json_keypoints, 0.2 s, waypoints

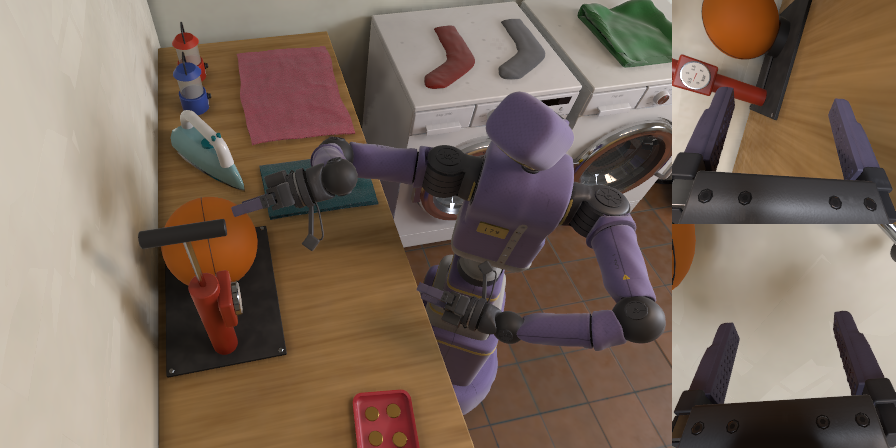R 359 -480 1206, 49 -83 -27, 70 18 69, 68. L 277 -129 974, -18 -97 -13, -34 19 -92, 68. Camera 834 -152 1904, -57 -19 -80, -34 94 2
{"right": {"points": [301.0, -380.1, 1239.4, 328.5, -487.6, 1176.0, 390.1, -471.7, 1236.9]}, "left": {"points": [298.4, -11.7, 989.2, 261.8, -120.4, 933.0, 291.5, -136.8, 1014.2]}}

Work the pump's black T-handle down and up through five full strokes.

{"right": {"points": [317.4, -360.1, 1248.9, 349.5, -468.2, 1188.8, 401.8, -455.5, 1258.5]}, "left": {"points": [298.1, -11.6, 989.1, 261.5, -120.4, 932.9, 291.2, -136.8, 1014.0]}}
